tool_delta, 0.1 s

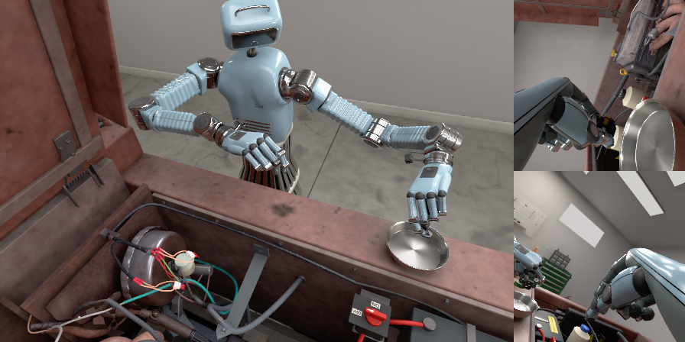R 15 517 563, 51 78 -37, 53 -62 -57, 4, tips 17 69 128, 16 109 127, 6 69 82, -9 63 72, -20 61 63. L 365 634 447, 19 83 -52, 71 25 66, 0, tips 20 -71 127, 16 -104 127, 7 -62 74, -10 -65 57, -22 -63 50. Camera 1633, -5 68 73, 100 8 0

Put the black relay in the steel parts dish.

R529500512502499489499t499500499i501499500m501499499r500500500l500500499 L500500500t499486495i503517496m501499497r500500500l501500501
